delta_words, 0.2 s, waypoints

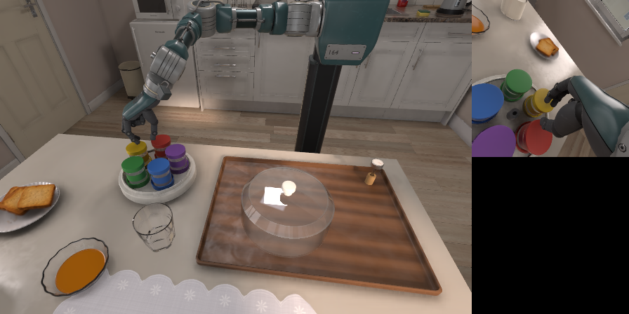R -274 405 591, -1 100 2, -97 -1 -25, 27, tips 15 26 124, 24 68 126, 6 68 125, -10 40 65, -21 40 58. Base. Camera 529, -1 63 77, 100 2 0

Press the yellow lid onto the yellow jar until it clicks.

R left 25 down 8 near 14 tipaway 0 close 1t500499500i500500500m500499500r500500501l500500501 B500500500
